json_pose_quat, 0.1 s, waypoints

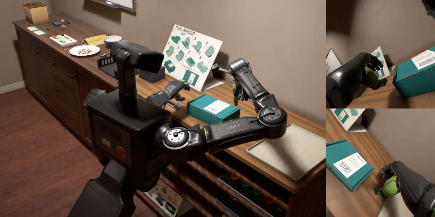R 524 -159 154, 0 0 -100, 98 21 0, 39, tips 15 20 124, 21 74 125, 4 74 125, -12 74 121, -27 77 109. L 474 103 115, 77 6 -64, -64 -6 -77, 35, tips 14 -22 124, 21 -72 125, 4 -72 125, -13 -72 122, -28 -75 109. Base. Camera -675 -811 878, 64 59 -50, 67 -74 -1
{"right": {"position": [0.524, -0.159, 0.154], "rotation": [0.001, -0.628, -0.778, 0.000], "gripper": 0.039, "thumb": [0.015, 0.020, 0.124], "index": [0.021, 0.074, 0.125], "middle": [0.004, 0.074, 0.125], "ring": [-0.012, 0.074, 0.121], "little": [-0.027, 0.077, 0.109]}, "left": {"position": [0.474, 0.103, 0.115], "rotation": [0.311, -0.668, 0.611, -0.289], "gripper": 0.035, "thumb": [0.014, -0.022, 0.124], "index": [0.021, -0.072, 0.125], "middle": [0.004, -0.072, 0.125], "ring": [-0.013, -0.072, 0.122], "little": [-0.028, -0.075, 0.109]}, "base": [0.000, 0.000, 0.000]}

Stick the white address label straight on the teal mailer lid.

{"right": {"position": [0.524, -0.157, 0.154], "rotation": [0.001, -0.625, -0.781, 0.002], "gripper": 0.040, "thumb": [0.015, 0.020, 0.125], "middle": [0.004, 0.075, 0.125]}, "left": {"position": [0.489, 0.155, 0.130], "rotation": [0.304, -0.694, 0.597, -0.262], "gripper": 0.040, "thumb": [0.015, -0.019, 0.124], "index": [0.021, -0.075, 0.125], "middle": [0.004, -0.075, 0.125], "ring": [-0.013, -0.075, 0.122], "little": [-0.027, -0.077, 0.109]}}
